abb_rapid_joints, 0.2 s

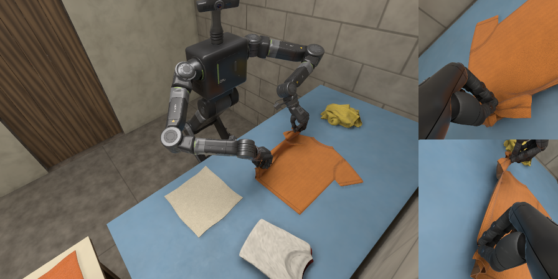R joints 55 44 -63 92 95 -66 -55, 444 -139 863, -1 3 -100, 0 100 3, 0, tips 16 35 123, 21 47 125, 5 46 125, -12 47 122, -28 49 110. L joints 79 42 -96 121 41 -84 90, 428 143 896, -8 3 -100, -99 -13 7, 0, tips 13 -43 123, 21 -47 125, 5 -53 126, -12 -47 122, -28 -49 110. Torso joints 323. Base. Camera 901 -694 1712, -61 39 -69, 61 79 -9
T_ROB_R: MoveAbsJ [54.5,43.9,-63.2,91.9,95.4,-65.8,-54.7], vmax, fine, tool0;
T_ROB_R: g_MoveTo 0.0;
T_ROB_R: Set_thumb [15.7,35.3,122.9];
T_ROB_R: Set_index [21.2,47.2,124.7];
T_ROB_R: Set_middle [5.1,45.5,124.8];
T_ROB_R: Set_ring [-12.4,46.9,122.0];
T_ROB_R: Set_little [-27.7,49.0,109.6];
T_ROB_L: MoveAbsJ [78.8,42.3,-96.4,120.5,41.4,-83.8,90.3], vmax, fine, tool0;
T_ROB_L: g_MoveTo 0.0;
T_ROB_L: Set_thumb [13.3,-42.7,123.0];
T_ROB_L: Set_index [21.1,-47.2,124.6];
T_ROB_L: Set_middle [4.6,-52.6,126.3];
T_ROB_L: Set_ring [-12.4,-47.2,122.0];
T_ROB_L: Set_little [-27.7,-48.9,109.6];
Set_torso [322.9];
Set_base [0.0,0.0,0.0];

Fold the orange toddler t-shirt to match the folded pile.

T_ROB_R: MoveAbsJ [55.6,42.7,-63.3,89.8,95.2,-66.8,-55.1], vmax, fine, tool0;
T_ROB_R: Set_thumb [19.5,69.1,105.8];
T_ROB_R: Set_index [18.0,27.1,113.6];
T_ROB_R: Set_middle [5.1,36.5,119.1];
T_ROB_R: Set_ring [-12.4,46.8,122.0];
T_ROB_R: Set_little [-27.6,49.0,109.6];
T_ROB_L: MoveAbsJ [80.0,42.9,-95.7,117.0,44.8,-78.9,82.5], vmax, fine, tool0;
T_ROB_L: Set_thumb [20.3,-76.7,104.0];
T_ROB_L: Set_index [18.4,-26.9,113.7];
T_ROB_L: Set_middle [5.0,-40.7,120.2];
T_ROB_L: Set_ring [-12.4,-47.4,122.0];
T_ROB_L: Set_little [-27.5,-49.4,109.6];
Set_base [-0.1,-0.1,0.0];
